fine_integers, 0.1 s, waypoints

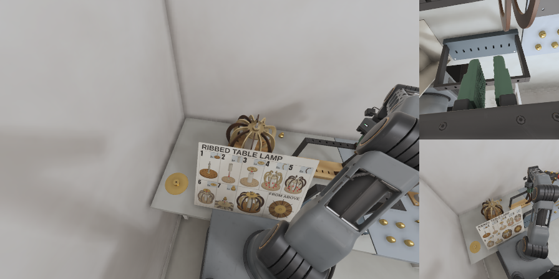R 452 -333 253, -27 0 -96, 2 -100 0, 15. Base. Camera 14 179 737, 61 10 -79, 17 -99 0
45151,-33348,25326,31119,318,-4200,1453,0,0,0

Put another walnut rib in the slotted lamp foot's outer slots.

45093,-36012,21916,31167,-226,-4206,1525,1,-4,9
